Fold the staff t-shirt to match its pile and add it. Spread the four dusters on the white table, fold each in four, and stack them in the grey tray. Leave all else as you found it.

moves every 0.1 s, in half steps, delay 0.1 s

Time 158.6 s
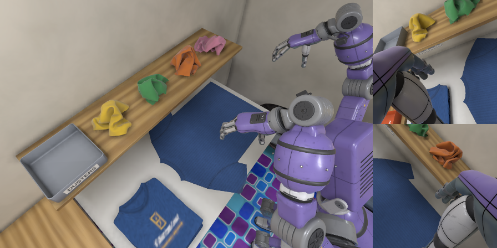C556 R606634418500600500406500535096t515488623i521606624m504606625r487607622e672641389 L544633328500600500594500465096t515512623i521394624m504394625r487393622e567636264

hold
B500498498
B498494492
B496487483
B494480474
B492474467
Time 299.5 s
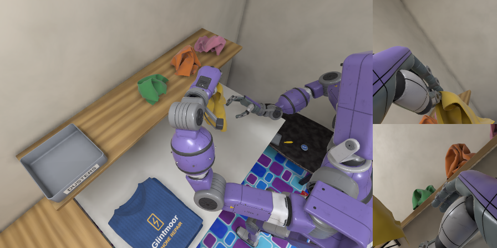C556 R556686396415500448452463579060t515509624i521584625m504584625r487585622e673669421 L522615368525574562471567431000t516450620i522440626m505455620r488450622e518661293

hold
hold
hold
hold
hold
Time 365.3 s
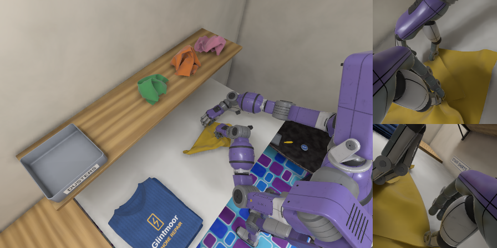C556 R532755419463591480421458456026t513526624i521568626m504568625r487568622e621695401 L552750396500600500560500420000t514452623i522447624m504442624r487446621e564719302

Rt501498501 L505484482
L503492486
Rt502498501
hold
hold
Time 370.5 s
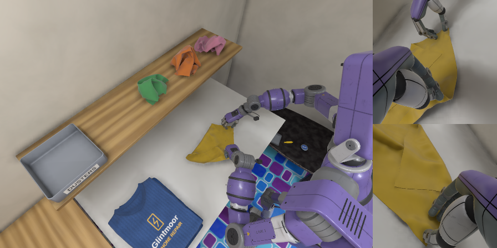C556 R567758417500600500401500484021t515528624i521565625m504565625r487566622e660686417 L561747361500600500516500401000t512442619i520451622m502439625r487447621e552719266

Rt499500501i500501501
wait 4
R500506500t500506500i500494500m500496500r500494500
R497506500
R496506498t500507499i500494499m500495500r500494500
R496506498t500507499i500493499m500495500r500494499
R494504500m500495500r500494500
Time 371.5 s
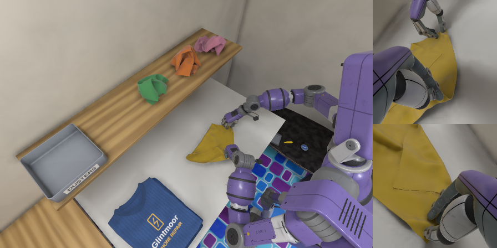C556 R566758417500600500401500484011t515534625i521559625m504561625r487559622e659686417 L561747361500600500516500401000t512442619i520451622m502439625r487447621e552719266

R494504500i500496500m500495500r500494500
R494504500t500504500i500496500m500495500r500495500
R496506498t500504500i500496500m500495500r500494500
R496506498t500505500i500495500m500495500r500494500
R493506498t500501500i500494500m500495500
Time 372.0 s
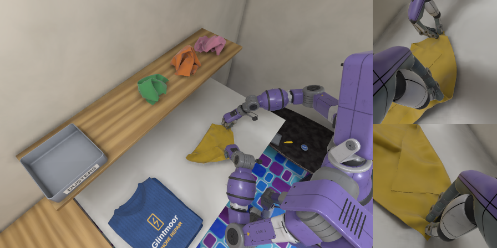C556 R565758417500600500401500484001t515537625i521553626m504553626r487550622e658686417 L561747361500600500516500401000t512442619i520451622m502439625r487447621e552719266

Rt500501499i500494498m500495500
Rt501512497i499493498m500498499
R500506500t503529488i498485494m500495496
Rt506543477i497477488m501491493
Rt507545473i497473485m501488493
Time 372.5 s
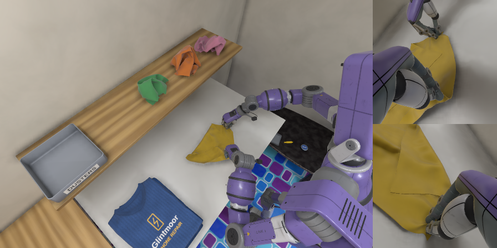C556 R564758417500600500401500484000t514541624i520552626m504549625r487547622e657686417 L561747361500600500516500401000t512442619i520451622m502439625r487447621e552719266

Rt507537477
Rt507534478i497477487
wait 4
R499492499 L496496501
R499482499 L490490501
R499468499 L486482502
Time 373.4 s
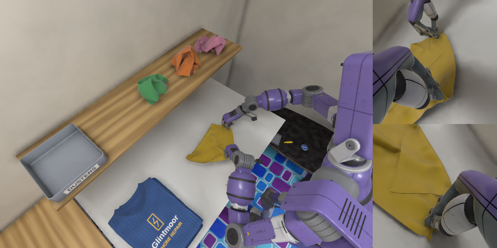C556 R564758416500600500401500484000t514550622i522547625m505548624r487547622e657686417 L560746361500600500516500401000t512442619i520451622m502439625r487447621e552718266

R499460499 L484478504
R499454499 L483474505
R497452497 L482474504
R499456499t504519490i498488493m500494497r500504500 L482474504
R499456499 L482472504
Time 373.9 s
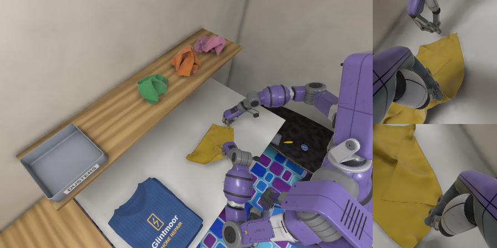C556 R564748416500600500401500484000t514550622i522547625m505548624r487547622e659683418 L556741362500600500516500401000t512442619i520451622m502439625r487447621e548716268

R500466500t505521489i498486493 L484476504
R499472499t506525486i499483492m500492496 L489484503
Rt505520488i500486494m500494497 L494492503
R500496500t502508495i500494498m499498500
Rt502500499i502498500m500500501 L500500500
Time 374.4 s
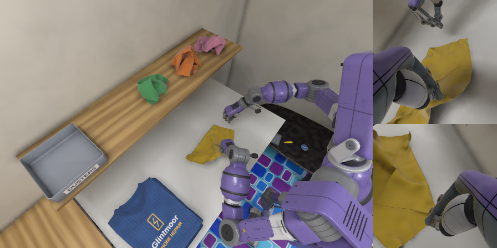C556 R563739416500600500401500484000t512550621i520548625m503549624r487551622e660680419 L553736362500600500516500401000t512442619i520451622m502439625r487447621e546715270

Rt502495500i504502501m500501502
Ri502503501
R503504494500498500500t499489501i502508502m499507502r500506500
R506508489500494500500t499479502i502518504m499519503r500515501
R509514486500492500500t499473502i503524504m499524503r500518500
